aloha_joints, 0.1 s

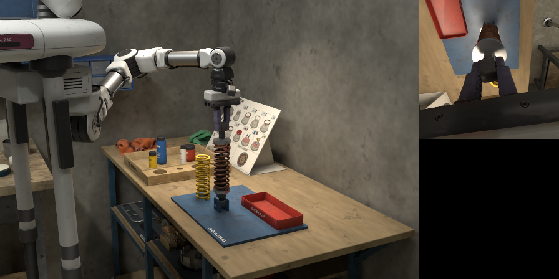R joints -39 111 78 108 66 94 26, 662 -146 300, 0 0 -100, -99 14 0, 21. Torso joints 688. Camera -361 -1325 675, 61 75 -26, 77 -64 0
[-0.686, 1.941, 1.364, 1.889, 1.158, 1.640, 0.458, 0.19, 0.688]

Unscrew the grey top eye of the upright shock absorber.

[-0.695, 1.949, 1.365, 1.896, 1.156, 1.629, -0.062, 0.11, 0.687]
